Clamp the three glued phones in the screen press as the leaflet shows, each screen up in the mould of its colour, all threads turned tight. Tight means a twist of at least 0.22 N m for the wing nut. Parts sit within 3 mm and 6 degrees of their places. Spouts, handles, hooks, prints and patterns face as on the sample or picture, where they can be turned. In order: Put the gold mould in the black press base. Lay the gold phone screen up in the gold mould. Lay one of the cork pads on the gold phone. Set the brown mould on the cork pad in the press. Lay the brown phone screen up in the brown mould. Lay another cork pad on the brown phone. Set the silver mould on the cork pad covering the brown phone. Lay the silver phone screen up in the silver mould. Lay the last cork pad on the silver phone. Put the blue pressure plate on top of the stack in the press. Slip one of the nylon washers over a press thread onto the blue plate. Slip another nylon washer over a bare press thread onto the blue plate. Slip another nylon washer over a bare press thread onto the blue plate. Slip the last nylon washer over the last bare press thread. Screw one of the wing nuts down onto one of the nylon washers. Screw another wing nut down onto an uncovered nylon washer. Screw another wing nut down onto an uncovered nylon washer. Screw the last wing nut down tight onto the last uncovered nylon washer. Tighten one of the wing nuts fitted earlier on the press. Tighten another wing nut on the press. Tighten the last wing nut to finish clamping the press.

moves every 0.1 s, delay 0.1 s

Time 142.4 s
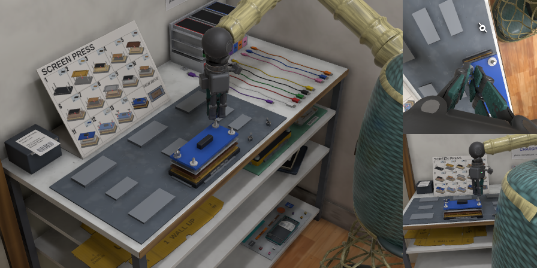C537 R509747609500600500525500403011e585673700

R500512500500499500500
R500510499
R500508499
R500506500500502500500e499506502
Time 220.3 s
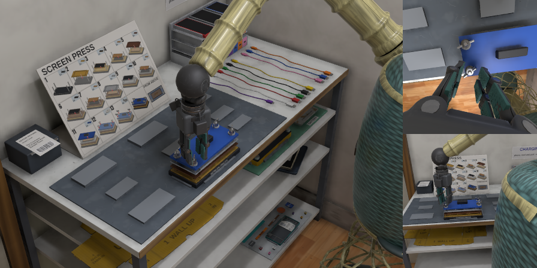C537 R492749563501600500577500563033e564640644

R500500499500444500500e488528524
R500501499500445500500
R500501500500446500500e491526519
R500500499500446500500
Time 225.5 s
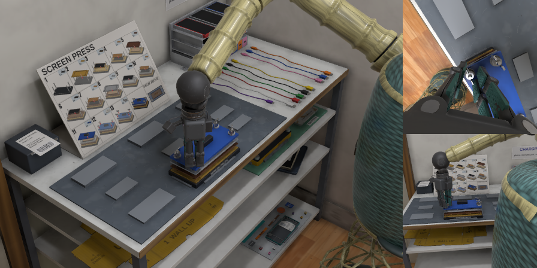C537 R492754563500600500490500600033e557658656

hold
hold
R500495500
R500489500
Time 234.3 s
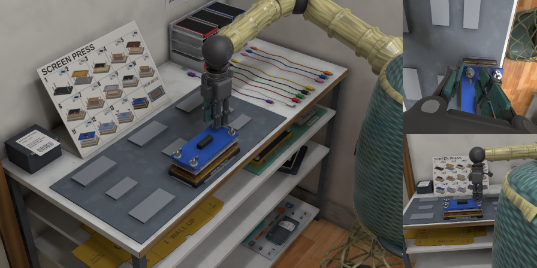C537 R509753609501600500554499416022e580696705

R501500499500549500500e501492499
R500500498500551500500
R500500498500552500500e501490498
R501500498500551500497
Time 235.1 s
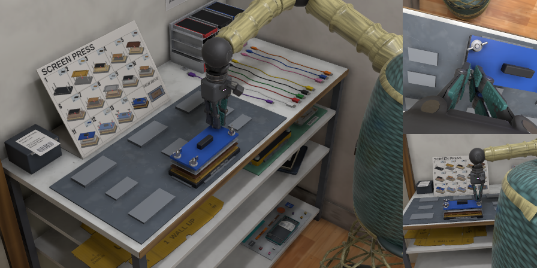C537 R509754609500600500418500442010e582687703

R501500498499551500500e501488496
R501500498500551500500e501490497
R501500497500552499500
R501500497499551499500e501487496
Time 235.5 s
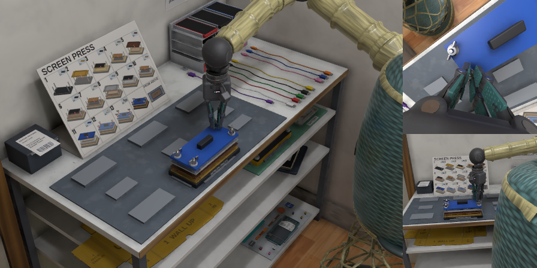C537 R509754609500600500401500516010e582681702

R501500497500552500500e501490497
R501500497500552500500
R501500497500551500500e502485495
R501500497499552500500
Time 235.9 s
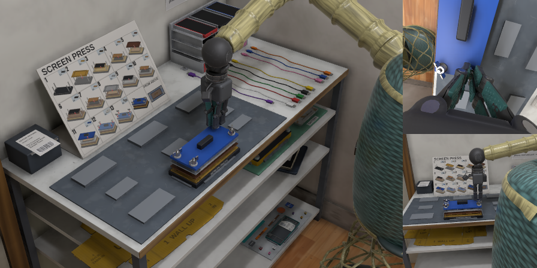C537 R509754609500600500440500580010e583675700

R501500497499552500500e502486495
R501500497500551500500e501487494
R501500497500548499500
R502500497499540499500e501488494
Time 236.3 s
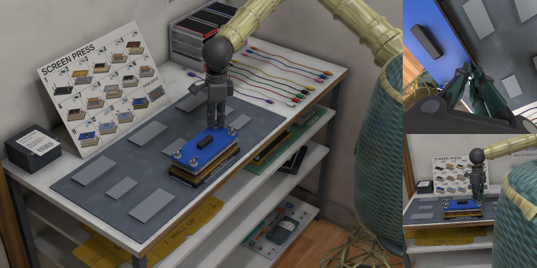C537 R509754609501600501520499598018e584669697

R501500497499530500500
R501500497499517500500
R500500497500507500500
hold
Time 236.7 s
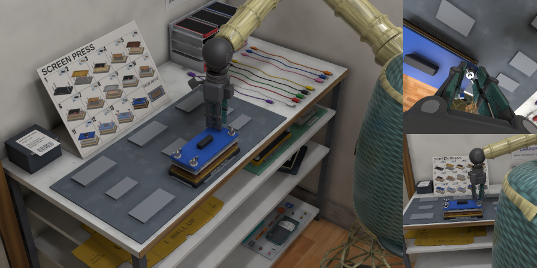C537 R509754609500600500544500590025e585666697

hold
R500500498499503500510
hold
hold
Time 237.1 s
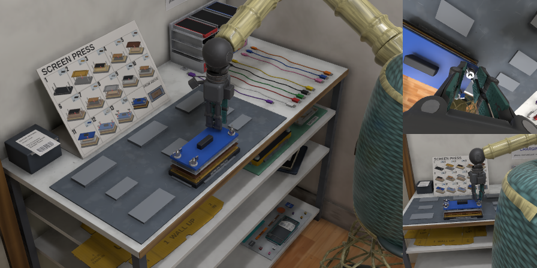C537 R510754608500600500544500590034e585666697

hold
R500498500500499500500
R500493499500495500500
R501489498500488500500e501501502
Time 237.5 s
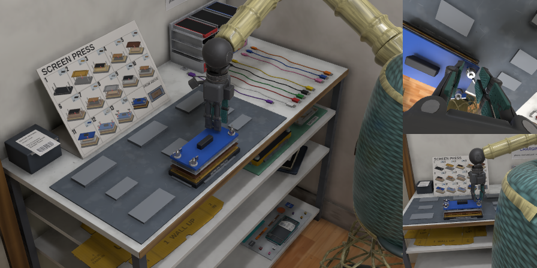C537 R510753608501600500544500590035e585666696

R502487498500476500500e501505504
R503489498500465500497e500508504
R503493497500455500497e499512505
R504498496500449500500e497515505
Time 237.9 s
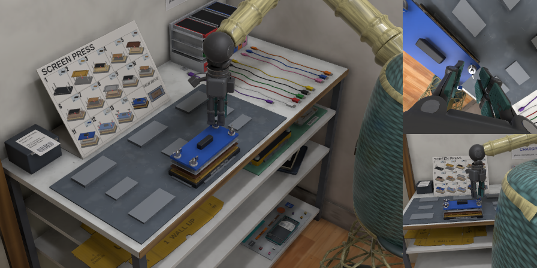C537 R510748607500600500503500600032e585669699

R505500496500447500500e497516506
R505499497500448500500e497515505
R504500497500449500500e497515505
R504501497500449500500e497514504
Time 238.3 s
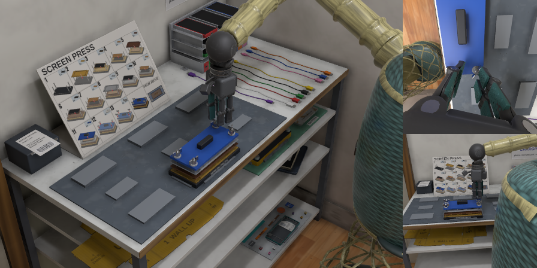C537 R512747606500600500430501572032e584676701

R504501496500448500500e497514504
R505501496500448500500e496515503
R505501496500448500500e497514503
R504501497500449500500e497514503
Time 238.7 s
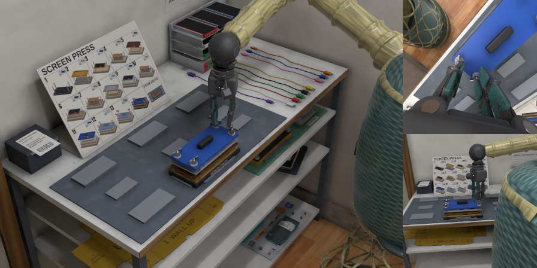C537 R514748605501600500400501501032e583682702

R504501497500448500500e497514503
R504501496500448500500e497514503
R505501496500448500500e497513502
R505500496500448500500e498511502
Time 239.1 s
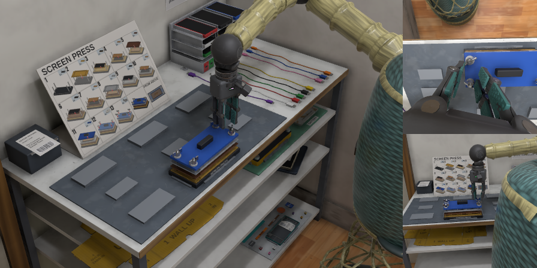C537 R516748603501600500429500430032e581688703

R505501497500448500500e498511502
R504501497500448500500e497512501
R504501497500448500500e497512501
R504501496500448500500e497512501
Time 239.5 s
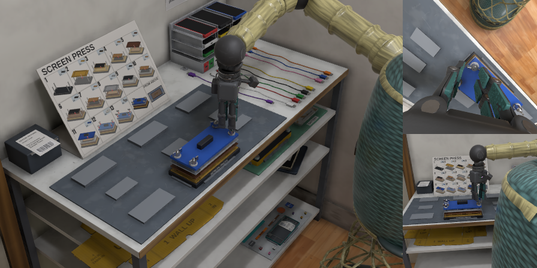C537 R518749602500600500511500401032e580693704

R504501496500448500500e497510500
R504504496500452500500e497511500
R504506497500458500500e498514502
R503509498500480500500e499510502
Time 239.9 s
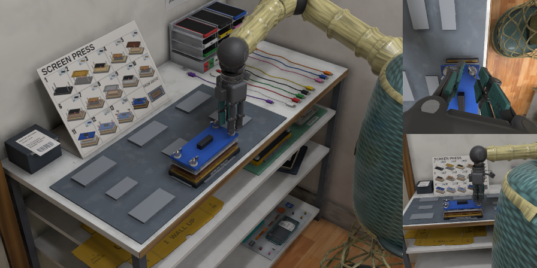C537 R520750600500600500574500433032e579699704

R501510499500509500477e500503501
R500507499500531500500e500497499
R500504500500544499500e501493499
R499501501500549500500e502492500
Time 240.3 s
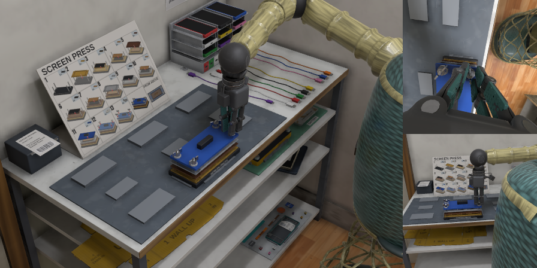C537 R521753600501600500545499411011e579698704

R499501501500551500500
R499501500500551500497e502489499
R499501500501551500500e501491499
R499501500501551500500
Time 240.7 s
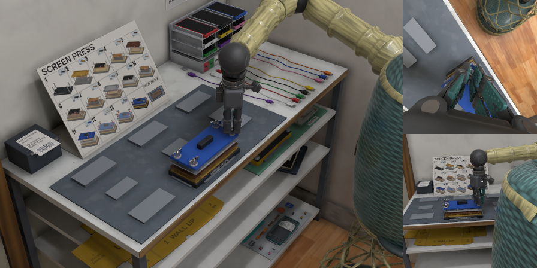C537 R521753600501600499480500402010e580694704

R499501500500551500500e502488498
R500501500500551500500e502491499
R500501500500550500500e501490497
R500501500501550500500e501488497
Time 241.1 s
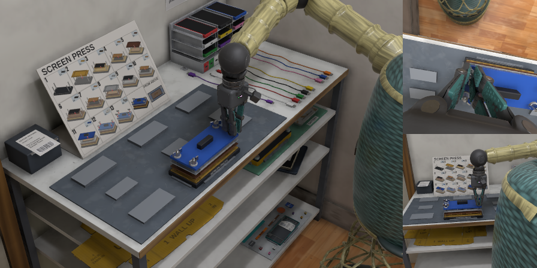C537 R521753600500600499418500443010e581689703

R500501500501551500500
R500501500500551500500e502488497
R500501499500550500500
R500501499500551500500e501488496
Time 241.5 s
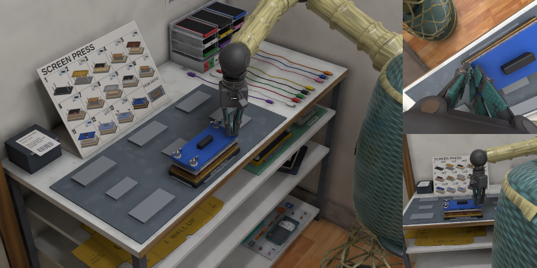C537 R521753600500600500401500516010e582683702

R500501499500552499500
R500501499500552499500e502487496
R500501499500552500500e502488496
R500501499500547500500
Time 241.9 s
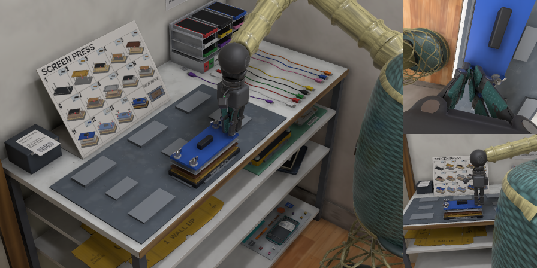C537 R521753600500600500449500586014e583677700

R500501499500539500500e501489496
R500501499500527500500
R501501499500514500500
hold
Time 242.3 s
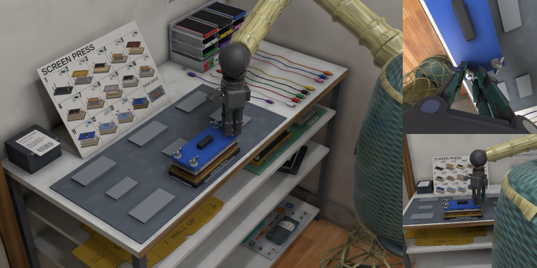C537 R521754600500600500485500599024e583673699

hold
R500501499500503499509
hold
hold
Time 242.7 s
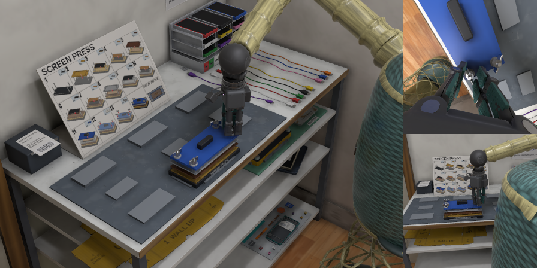C537 R521754599501600500487500599033e583673699

R500499500
hold
R500494500
R500487500
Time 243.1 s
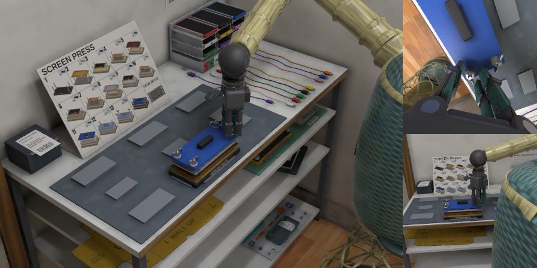C537 R521753599501600500488500599033e583672699

R500476499e506491500
R500467499e508488500
R500460500e509484499
R500457500500500500526e510482498
